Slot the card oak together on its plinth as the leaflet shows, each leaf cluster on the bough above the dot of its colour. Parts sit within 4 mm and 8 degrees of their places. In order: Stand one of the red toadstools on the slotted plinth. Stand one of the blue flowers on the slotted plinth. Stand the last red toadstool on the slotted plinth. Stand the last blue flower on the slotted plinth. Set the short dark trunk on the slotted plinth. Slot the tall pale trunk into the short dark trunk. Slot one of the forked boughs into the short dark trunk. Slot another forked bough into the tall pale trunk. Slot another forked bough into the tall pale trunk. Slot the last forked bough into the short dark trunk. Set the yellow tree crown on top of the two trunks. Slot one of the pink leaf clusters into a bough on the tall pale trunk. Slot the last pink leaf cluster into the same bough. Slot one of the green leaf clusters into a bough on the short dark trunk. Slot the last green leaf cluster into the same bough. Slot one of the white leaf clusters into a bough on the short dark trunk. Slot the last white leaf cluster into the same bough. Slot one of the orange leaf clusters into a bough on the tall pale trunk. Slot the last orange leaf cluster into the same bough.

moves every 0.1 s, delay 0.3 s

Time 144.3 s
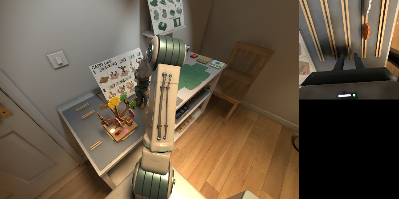C544 R490658403501600499571499429030e513542342

hold
R500500500500500500470
hold
hold
hold
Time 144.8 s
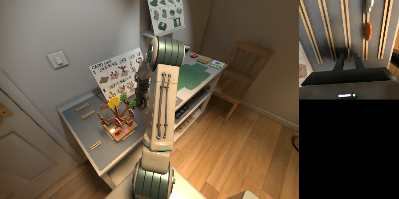C544 R490662403501600500571499429030e513543343

R500499500
R500492500
R500482500
R499469499
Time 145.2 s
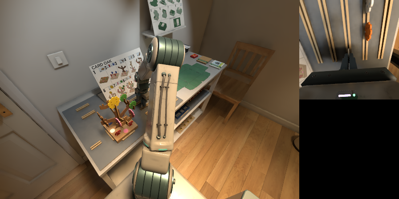C544 R490662403501600500571499429003e513543343

R498459499
R497452497
R496449495
R492448493
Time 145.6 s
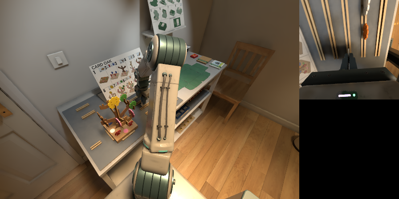C544 R490654403501600500571500429003e513539339

R489450490
R484453486
R479456482
R473463477
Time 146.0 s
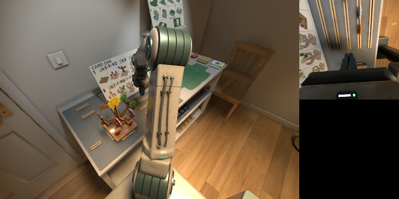C544 R488632401501600500571500429003e511531327

R468470472
R464479468
R462486466
R461493466
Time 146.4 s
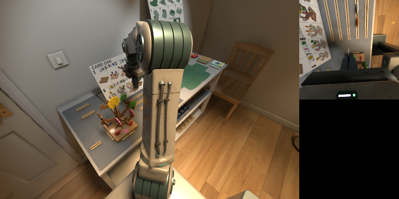C544 R479613393501600500571500429003e507525315

R461497466
R461501465
R460504464
R461507466
